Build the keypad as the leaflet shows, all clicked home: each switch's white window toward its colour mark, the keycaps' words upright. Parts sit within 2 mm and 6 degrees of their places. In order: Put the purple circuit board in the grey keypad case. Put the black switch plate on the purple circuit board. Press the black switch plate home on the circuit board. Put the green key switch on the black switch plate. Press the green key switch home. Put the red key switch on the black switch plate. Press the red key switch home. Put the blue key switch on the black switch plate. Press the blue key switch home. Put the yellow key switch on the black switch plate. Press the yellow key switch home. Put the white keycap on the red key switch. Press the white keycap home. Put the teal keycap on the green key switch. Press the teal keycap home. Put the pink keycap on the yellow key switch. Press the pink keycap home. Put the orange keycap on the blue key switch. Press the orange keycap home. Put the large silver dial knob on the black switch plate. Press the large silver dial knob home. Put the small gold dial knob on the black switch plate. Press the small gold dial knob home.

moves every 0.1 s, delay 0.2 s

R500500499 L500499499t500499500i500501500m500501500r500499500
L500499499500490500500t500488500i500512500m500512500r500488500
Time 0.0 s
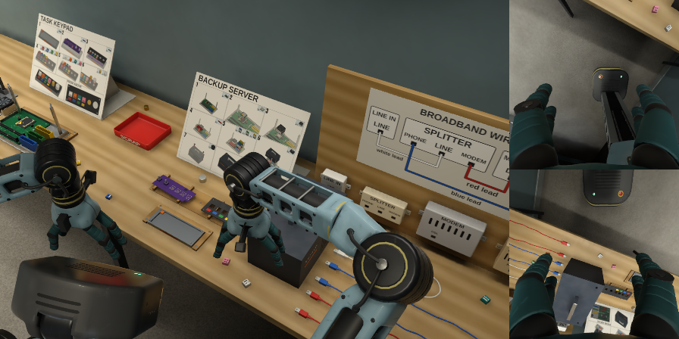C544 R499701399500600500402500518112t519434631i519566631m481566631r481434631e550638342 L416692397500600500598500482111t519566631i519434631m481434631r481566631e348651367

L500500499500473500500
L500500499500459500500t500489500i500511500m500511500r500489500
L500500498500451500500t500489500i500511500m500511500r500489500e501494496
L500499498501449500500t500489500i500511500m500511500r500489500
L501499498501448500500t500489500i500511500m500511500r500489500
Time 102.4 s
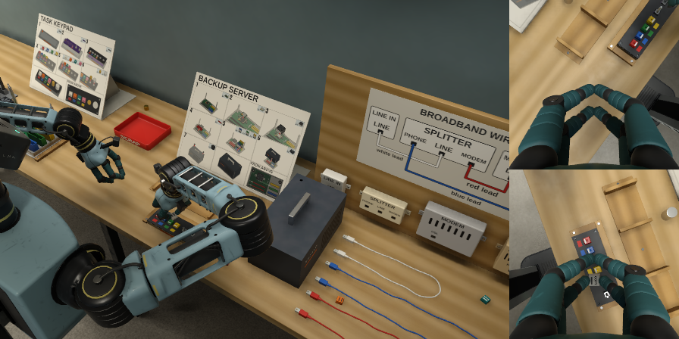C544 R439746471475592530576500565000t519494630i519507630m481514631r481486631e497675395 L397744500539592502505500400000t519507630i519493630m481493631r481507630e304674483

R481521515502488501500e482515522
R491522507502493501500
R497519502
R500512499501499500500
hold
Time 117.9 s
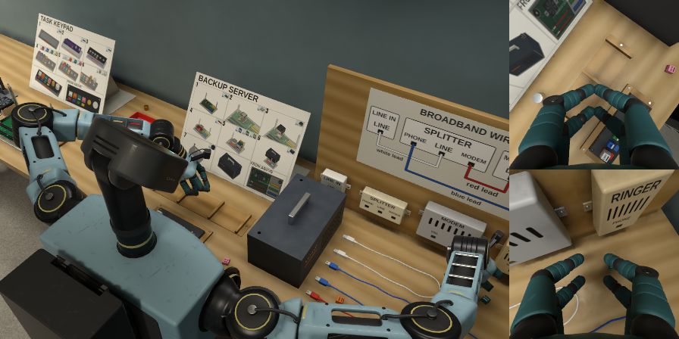C544 R640745416546582535560501420026t519479631i519521631m481521631r481479631e570679337 L462744487539592502505500400000t519507630i519493630m481494630r481507630e368674470

R519523492
R509519496
R503511499
hold
R499501500
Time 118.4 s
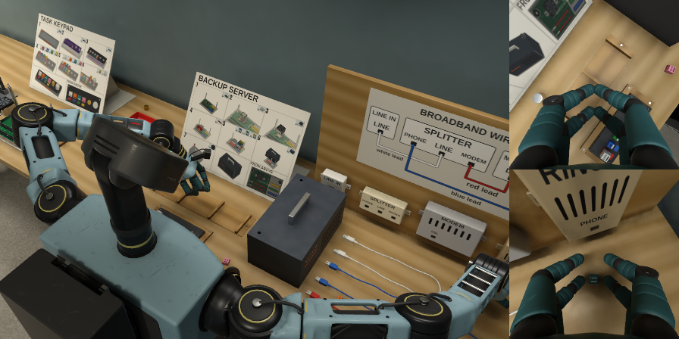C544 R653757411547581535560500420026t519479631i519521631m481521631r481479631e571685346 L462744487539592502505500400000t519507630i519493630m481494630r481507630e368674470

hold
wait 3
R497498500
hold
hold
hold
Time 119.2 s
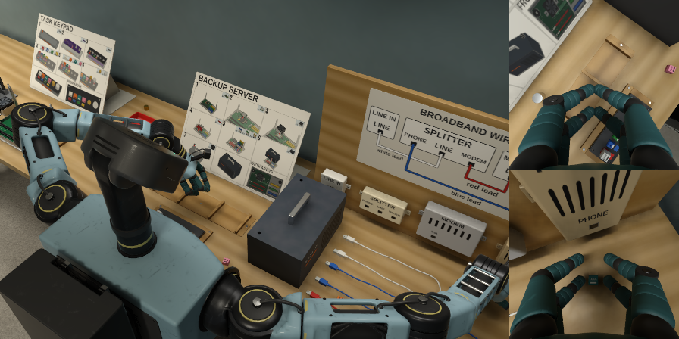C544 R653758411547581535560500420026t519479631i519521631m481521631r481479631e571686346 L462744487539592502505500400000t519507630i519493630m481494630r481507630e368674470

R498503501500501500500
R497507501
R497510501
R498511500
R499510500
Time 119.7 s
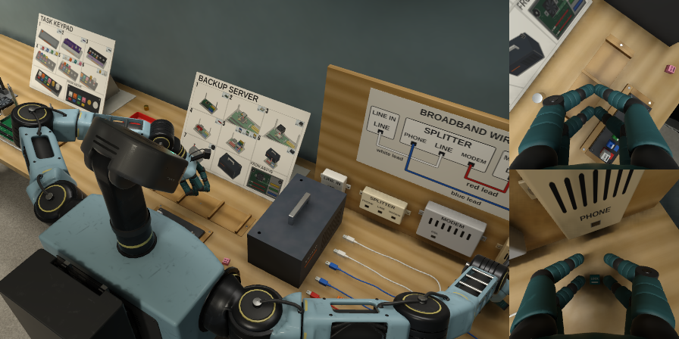C544 R652759411547581535559500419026t519479631i519521631m481521631r481479631e571686347 L462744487539592502505500400000t519507630i519493630m481494630r481507630e368674470

R499508499
hold
R499502499
R499500500
Rt500505500i500495500m500494500r500505500
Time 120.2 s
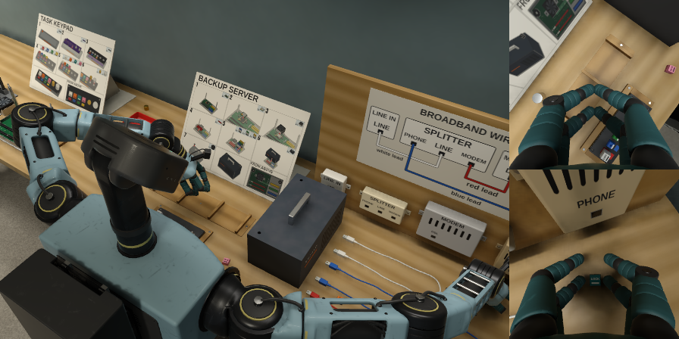C544 R652763411547581535559500419026t519479631i519521631m481521631r481479631e571688348 L462744487539592502505500400000t519507630i519493630m481494630r481507630e368674470

hold
Rt500505500i500495500r500505500
Rt500505500i500495500m500494500r500505500
Rt500505500i500495500m500494500r500505500
Rt500505500i500495500m500494500r500505500
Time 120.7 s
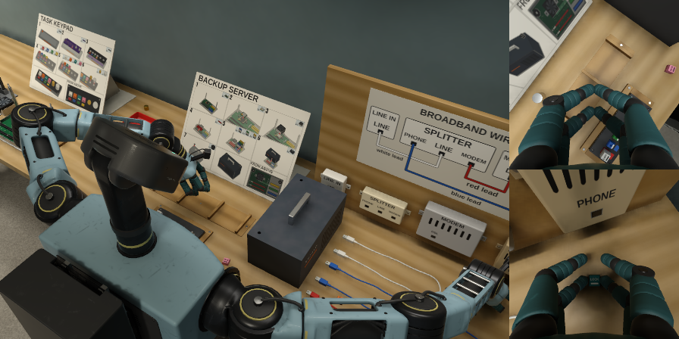C544 R652763412547581535559500419016t519484631i519516631m481516631r481483631e571688349 L462744487539592502505500400000t519507630i519493630m481494630r481507630e368674470

Rt500505500i500495500m500499500r500501500
Rt500505500i500495500m500500499r500500499 Lm500503498
Rt500505500i500495500
Rt500505500i500495500 Lm500503499
Rt500501499i500499499m500497499r500502499
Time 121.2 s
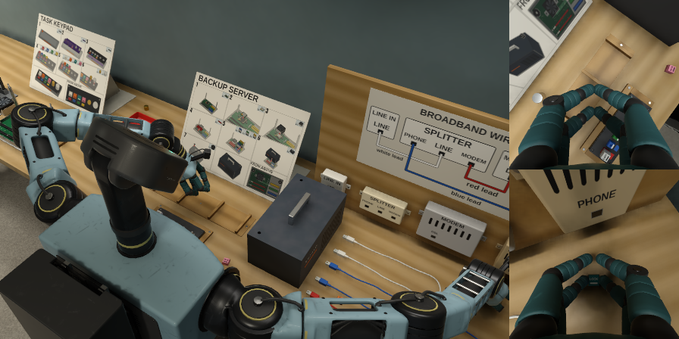C544 R652763412547581535559500419002t519491631i519509631m481514632r481484632e571688349 L462744487539592502505500400000t519507630i519493630m481494630r481507630e368674470

Rt500503499i500495498m500492498r500507498
Rt500504497i500493496m500490496r500510497
Rm500490497
Rt500502499i500496498m500494498r500506498
R499498499
R499495499i500497499
R500487499
R500480499500499500500e501490497
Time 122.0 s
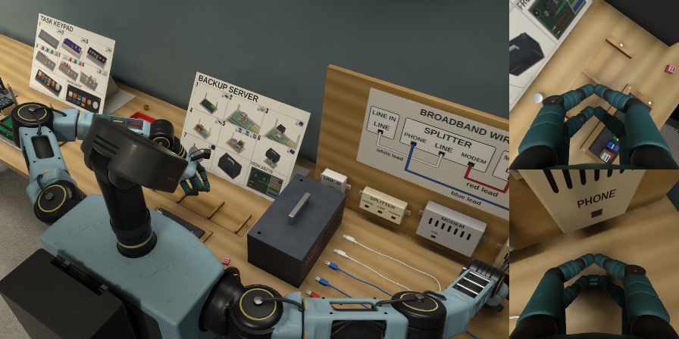C544 R652763411547581535559500419000t519494630i519507630m481513631r481485631e571688349 L462744487539592502505500400000t519507630i519493630m481493631r481507630e368674470

R500477499e501488497
R497477500
R491476502
R482474506
R470472510
